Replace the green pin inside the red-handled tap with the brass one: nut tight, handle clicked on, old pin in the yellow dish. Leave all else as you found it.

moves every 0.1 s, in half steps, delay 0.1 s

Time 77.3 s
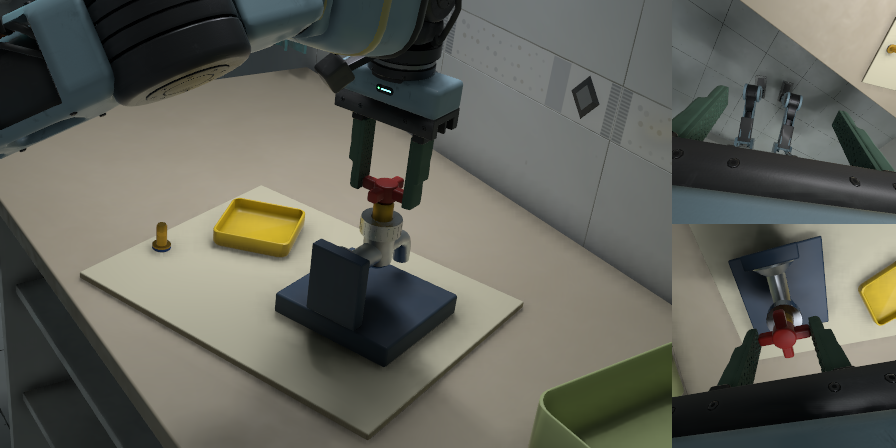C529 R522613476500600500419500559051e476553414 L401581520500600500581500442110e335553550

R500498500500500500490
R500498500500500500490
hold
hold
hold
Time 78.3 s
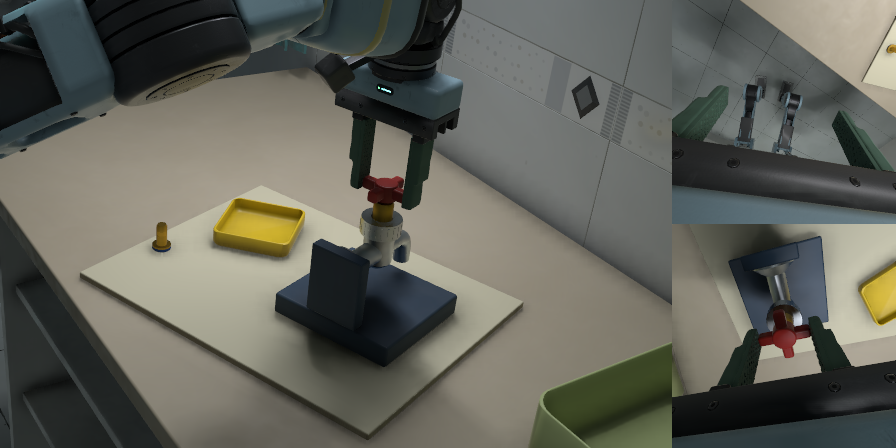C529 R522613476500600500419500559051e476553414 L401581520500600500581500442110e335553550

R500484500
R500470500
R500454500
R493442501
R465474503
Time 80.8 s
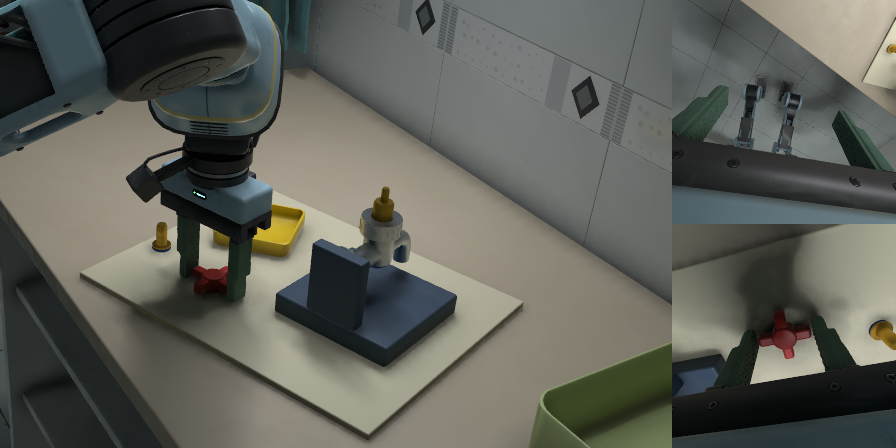C529 R480647480500600500419500559063e475553414 L401581520500600500581500442110e335553550

hold
R500494500
R500474500
R504450500500502500494
R518434500500516500500
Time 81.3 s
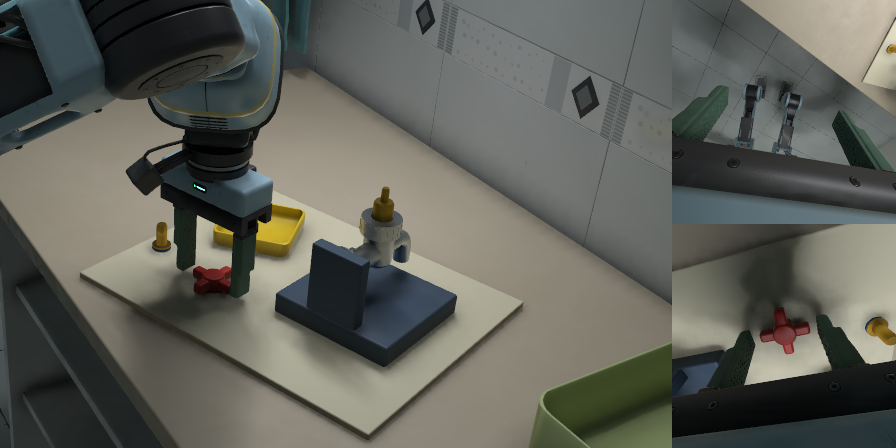C529 R480643480500600500419500559064e475552413 L401581520500600500581500442110e335553550

R535424497500532500500
R556424494500538500500
R575426492500538500500
R587430491500540500500
R590434493500540500500
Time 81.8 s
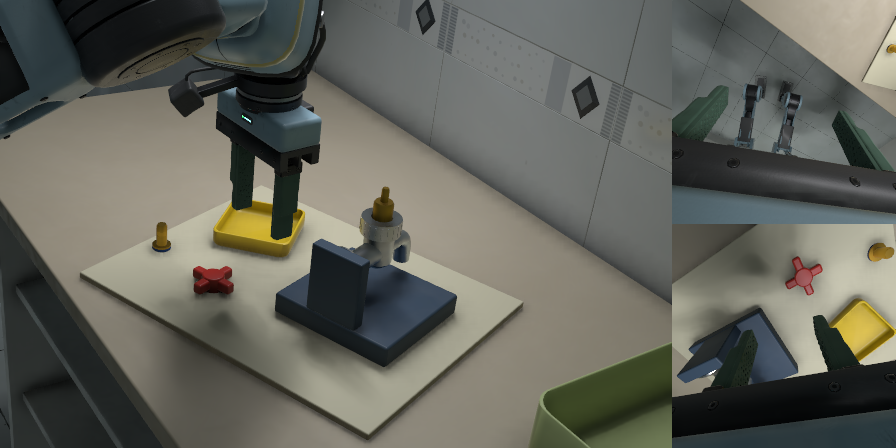C529 R494623478500600500440500580060e472548408 L401581520500600500581500442110e335553550

R595440493500540500500e508510515
R595446493500538500500e510514525
R588458492498538499500e509514531
R574470494499542497500e512518530
R542486496501566498500e506510519
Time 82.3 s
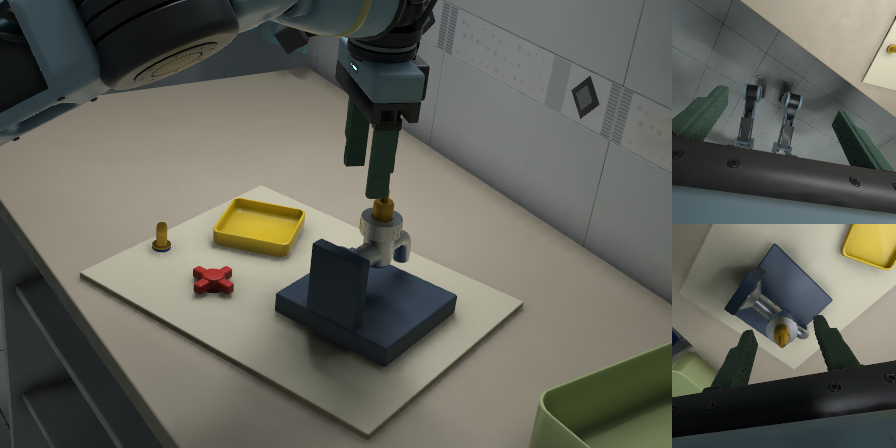C529 R518609476500600500473500596060e474550413 L401581520500600500581500442110e335553550

R514496498500588500500e504506506
R502498501500598500500e499500502
R500500500501600498500e501500498
R500500500501600498500
R500500500500602500500e500498500
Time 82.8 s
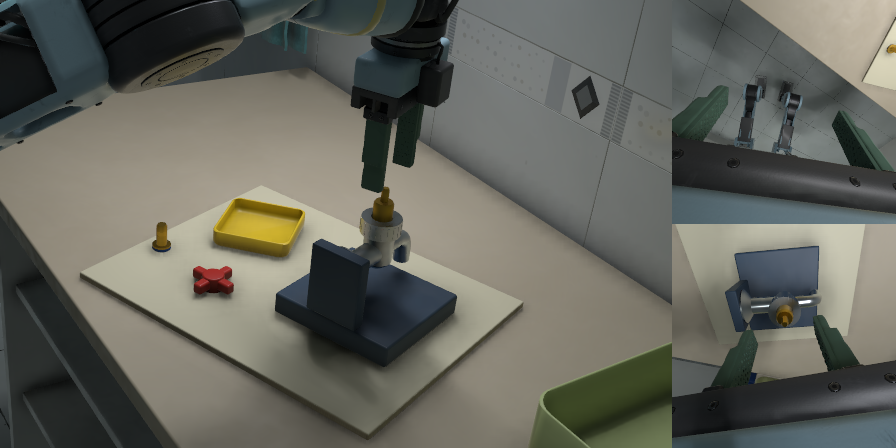C529 R522608476500600500554500584060e475551415 L401581520500600500581500442110e335553550

R500500500500602500500e503504499
R500502500500602500500
R500500500500600500500 L500500500
R500498500500592500500
R500500500500558500500
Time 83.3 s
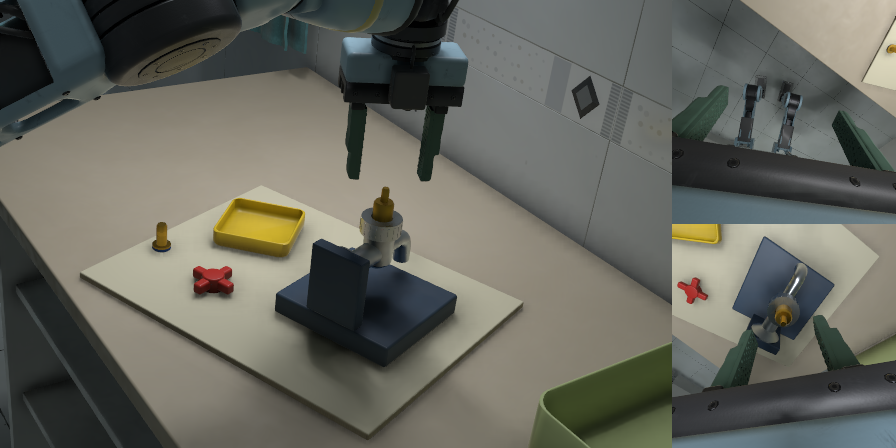C529 R522608476500600500600500505060e474550416 L401581520500600500581500442110e335553550

hold
R500500500500504500500
hold
hold
hold
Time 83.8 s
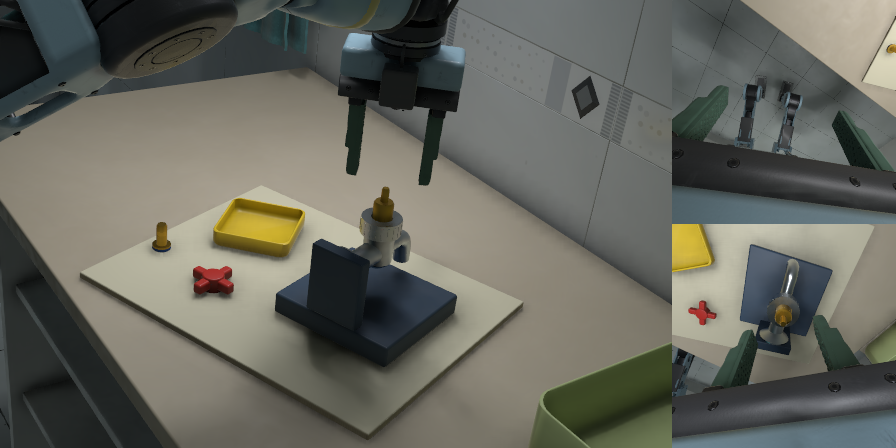C529 R522608476500600500599500487060e473549416 L401581520500600500581500442110e335553550

hold
hold
R500502500
hold
hold
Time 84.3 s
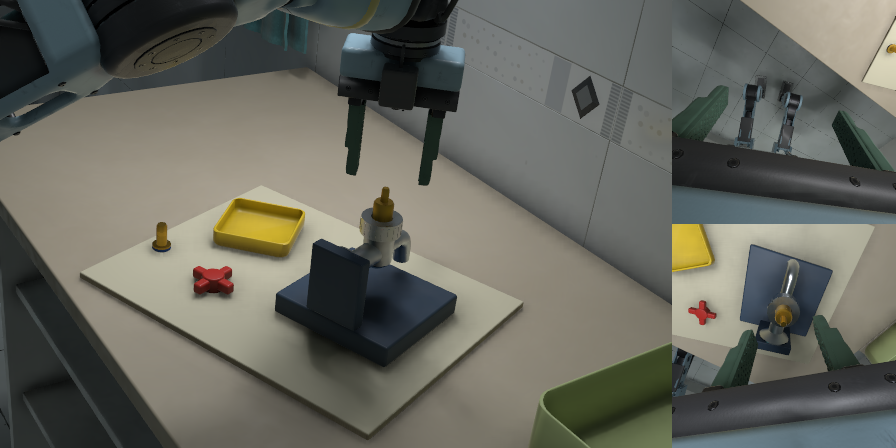C529 R522608476500600500599500488060e473549416 L401581520500600500581500442110e335553550

hold
R499516502500500500495
R499534502
R502550501
R502558501
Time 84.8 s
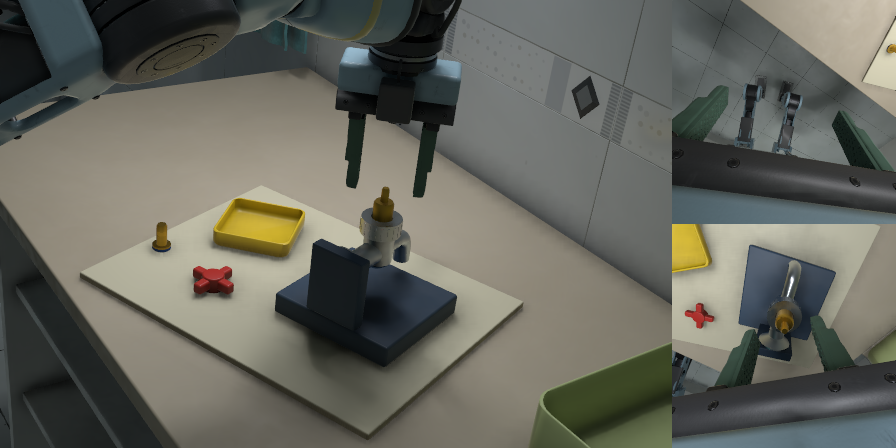C529 R522613476500600500599500488055e474550416 L401581520500600500581500442110e335553550

R500552500
R500536500
R498518499
R500506500
hold
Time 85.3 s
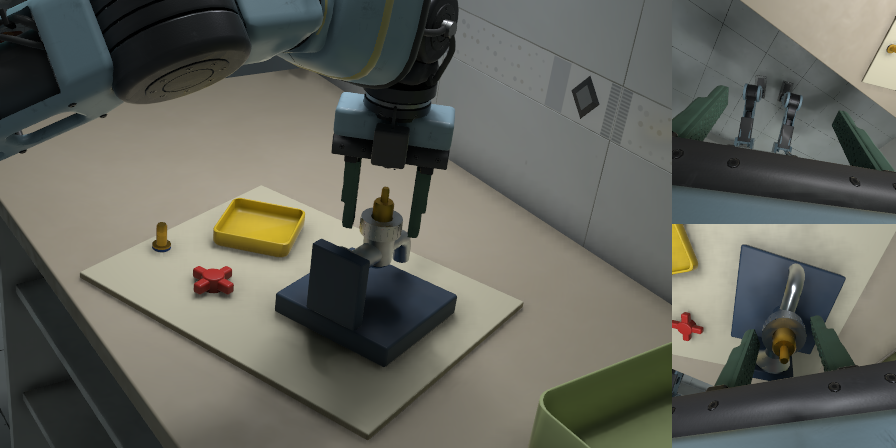C529 R522623476500600500599500488055e476554416 L401581520500600500581500442110e335553550

R500500500500500500460
R500498500500500500460
R500498500500500500460
R500500500500500500460
R500500500500500500490
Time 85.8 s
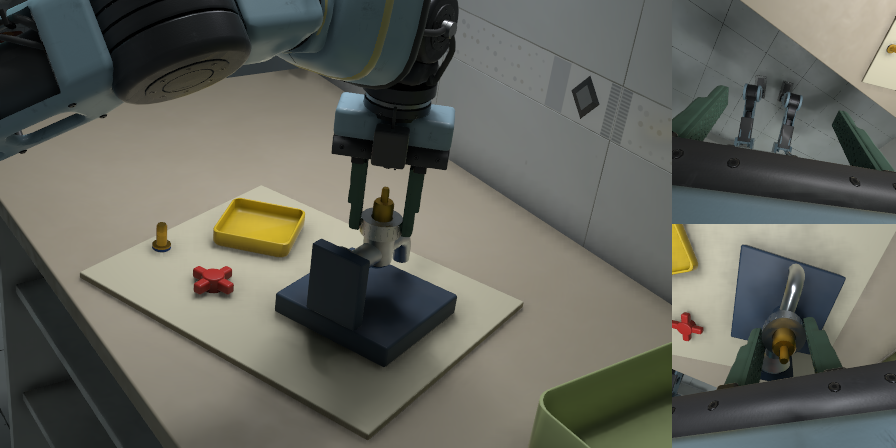C529 R522623476500600500599500488041e476554416 L401581520500600500581500442110e335553550

R500500500500500500490
R500500500500500500490
hold
hold
hold
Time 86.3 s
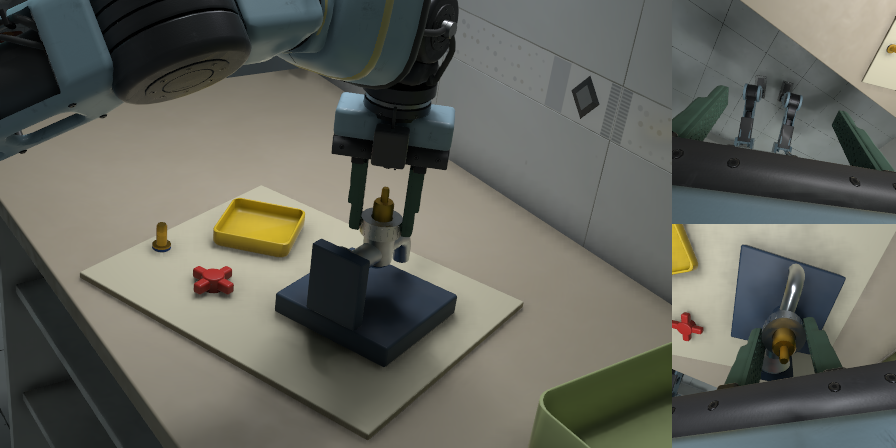C529 R522623476500600500599500488041e476554416 L401581520500600500581500442110e335553550

hold
R500500500500452500500
R500500500500406500500
R500500500500388500500
R500500500500388500500
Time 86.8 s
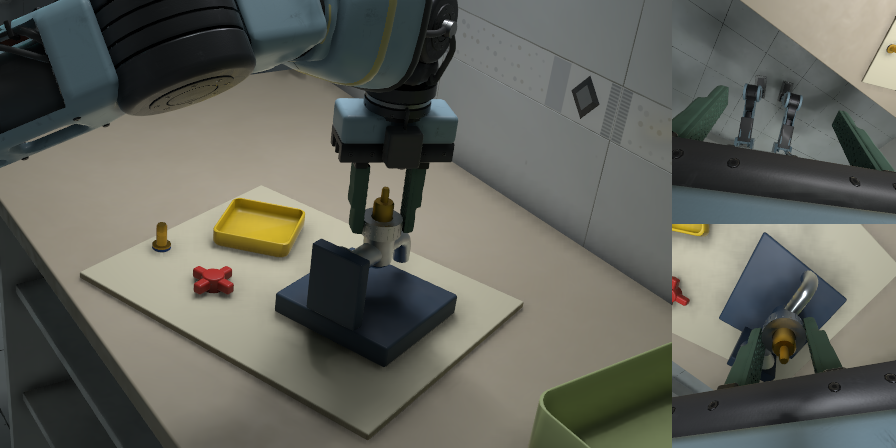C529 R522623476500600500595500532041e477555415 L401581520500600500581500442110e335553550

R500500500500388500500
R500500500500388500500
R499500502500388500500
R499500502500388500500
R500500500500388500500
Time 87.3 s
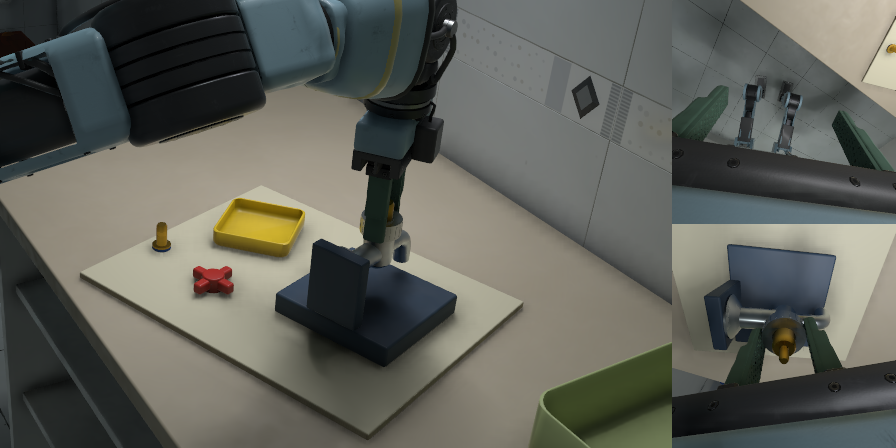C529 R522623476500600500520500598041e479560412 L401581520500600500581500442110e335553550

R500500500500388500500
R500500500500386500500
R500500500498386499500
R500500500498388499500
R500500500498390499500
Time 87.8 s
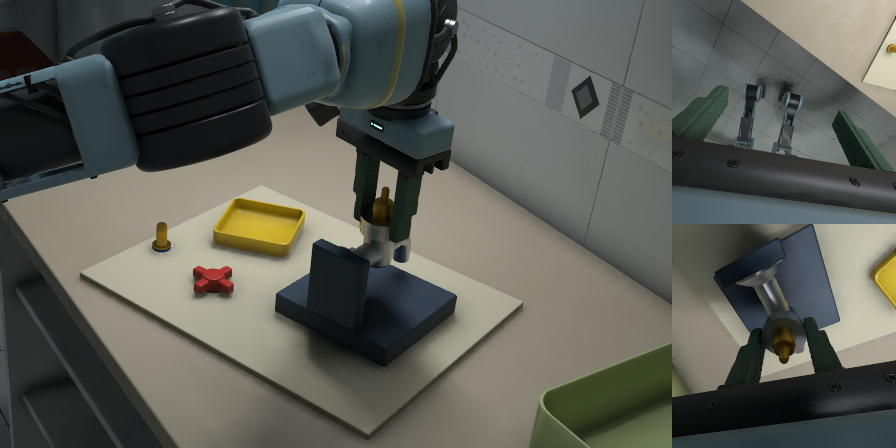C529 R522623476500600501425500566041e481564411 L401581520500600500581500442110e335553550

R500500500498390499500
R500500500498388499500
R500500500498388499500
R500500500498388499500
R500500500500386500500
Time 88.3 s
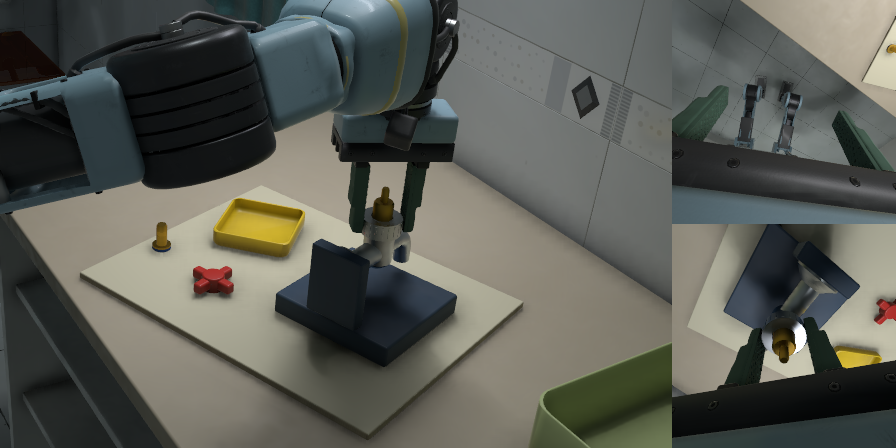C529 R522623476500600500405500469041e482567410 L401581520500600500581500442110e335553550

R500500500500388500500
R500500500500388500500
R500500500500388500500
R500500500500388500500
R500500500500388500500
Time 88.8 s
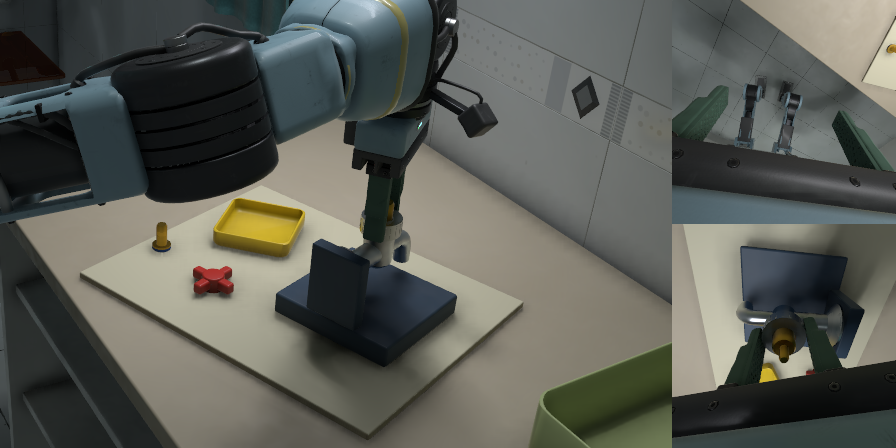C529 R522622476500600500480500402041e483569410 L401581520500600500581500442110e335553550

R499500502500388500500
R499500502500396500510
R500500500500438500508
R500500500500490500500
R500500500500548500500
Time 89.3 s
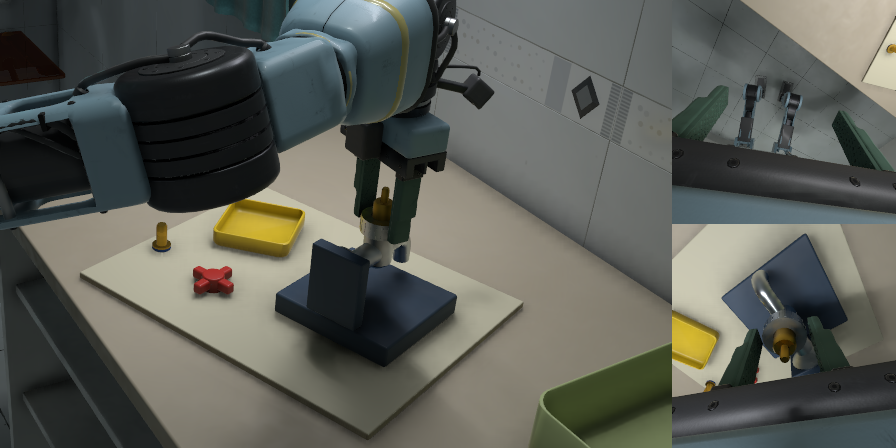C529 R522622476500600500555500417049e483570409 L401581520500600500581500442110e335553550

R500500500500590500500
R500500500500606500500
R500500500500610500500
R500500500500610500500e498496499
R500500500500610500500
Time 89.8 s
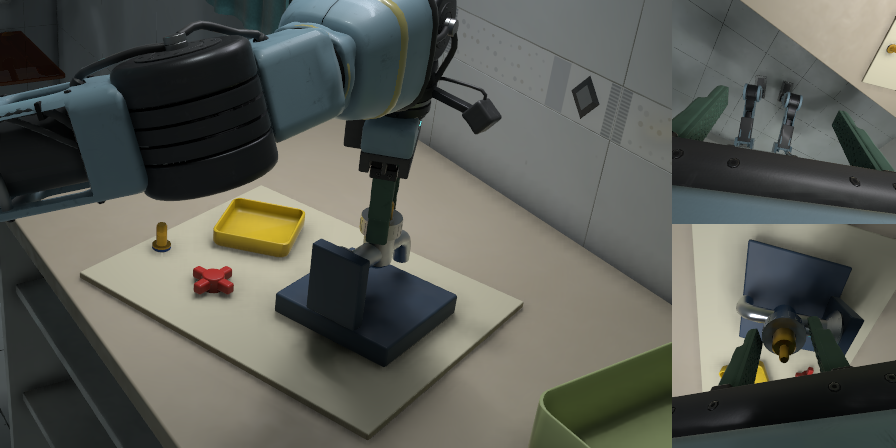C529 R522622476500600500474500403049e483568410 L401581520500600500581500442110e335553550

R500500500500612500500
R500498500500612500500
R500500500500610500500
R500500500500610500500
R500500500500610500500
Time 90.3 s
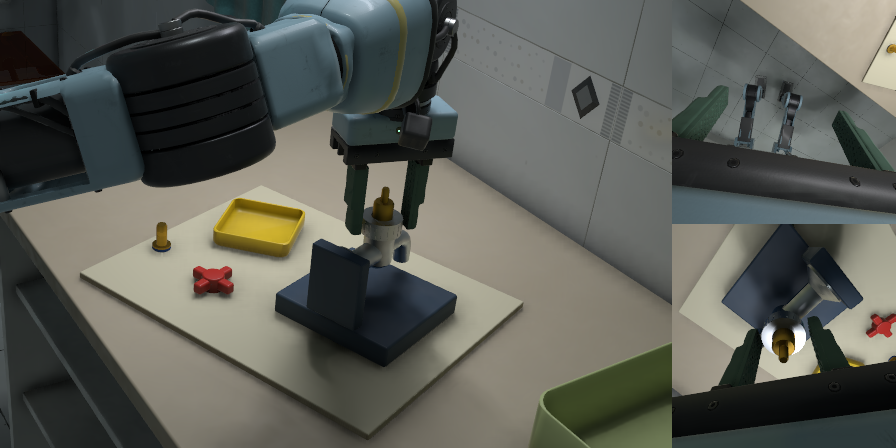C529 R522622476500600500404500473049e482566410 L401581520500600500581500442110e335553550

R500500500500610500500
R500500500500610500500
R500500500500610500500
R500500500500610500500
R500500500500610500500e497494501
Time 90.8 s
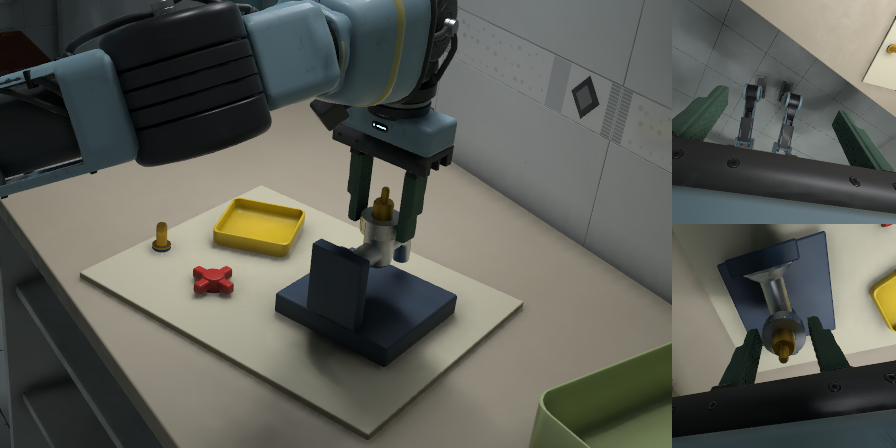C529 R522623476500600500428500569049e481563411 L401581520500600500581500442110e335553550

R500500500501610498500
R500500500500610500500
R500498500500612500500
R500500500500610500500
R500500500500610500500
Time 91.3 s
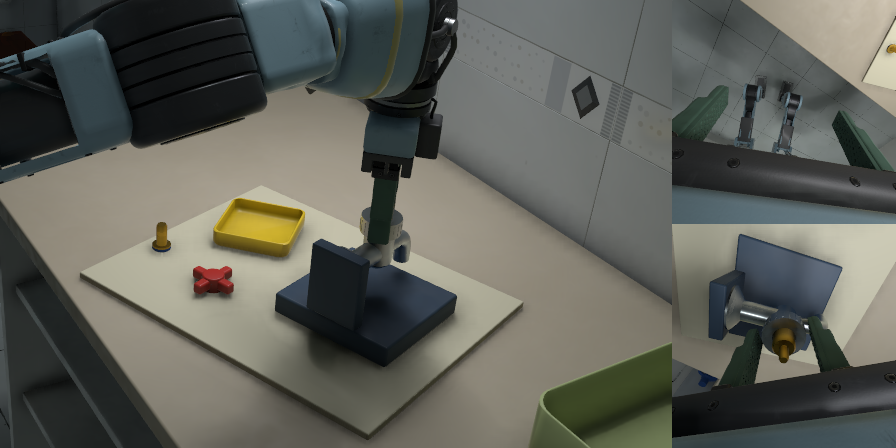C529 R522622476500600500523500597049e480561412 L401581520500600500581500442110e335553550

R500500500500610500500
R500500500501612498500
R500500500501612498500
R500500500500610500500
R500500500500604500460
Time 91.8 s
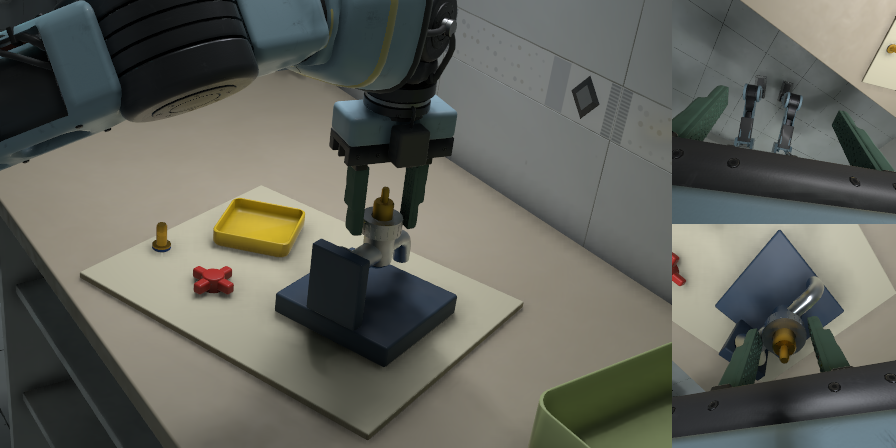C529 R522623476500600500595500530049e478556414 L401581520500600500581500442110e335553550

R500498500501568498460
R500500500500528500460
R500500500500508500490
R500500500500502500490
R500500500500500500490
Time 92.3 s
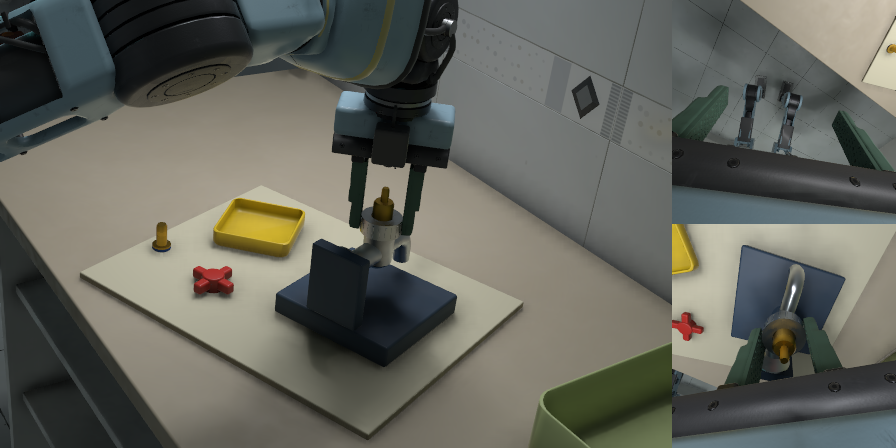C529 R522623476500600500599500488041e476554416 L401581520500600500581500442110e335553550

hold
hold
hold
R500500500500454500500
R500500500500406500500
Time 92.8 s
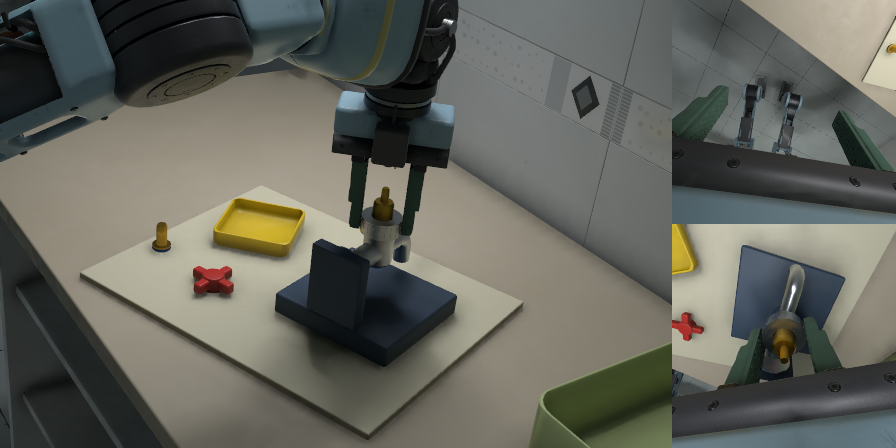C529 R522623476500600500600500492041e476554416 L401581520500600500581500442110e335553550

R500500500500390500500
R500500500500388500500
R500500500500388500500
R500500500500388500500
R500500500500390500500
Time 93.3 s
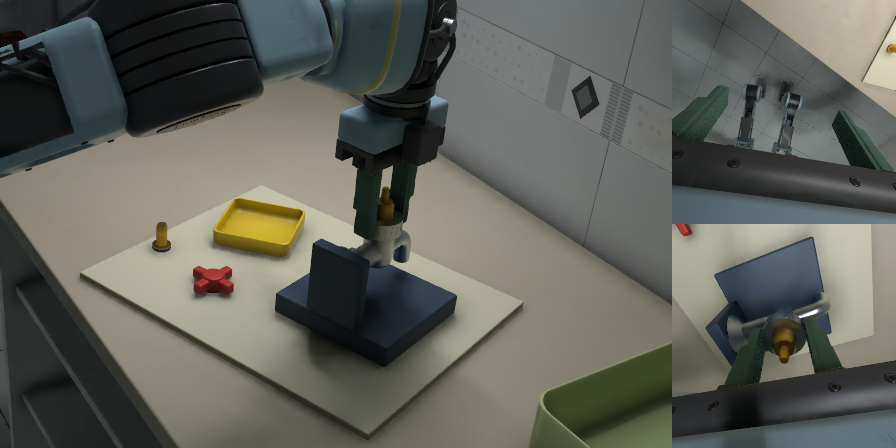C529 R522622476500600500558500581041e479559413 L401581520500600500581500442110e335553550

R500500500500388500500
R500500500500388500500
R500500500500388500500
R500500500498388499500
R500500500498388499500
